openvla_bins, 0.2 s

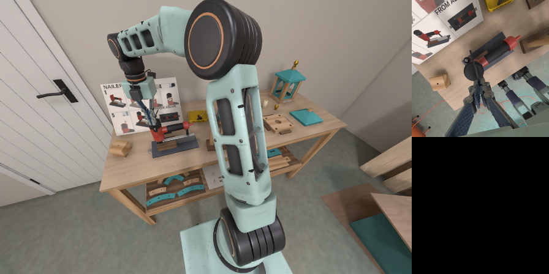R -238 -73 605, 0 69 72, 100 4 -3, 3. Base. Camera 619, 0 -69 -72

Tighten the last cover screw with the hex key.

127 128 128 128 84 82 0 128 128 128
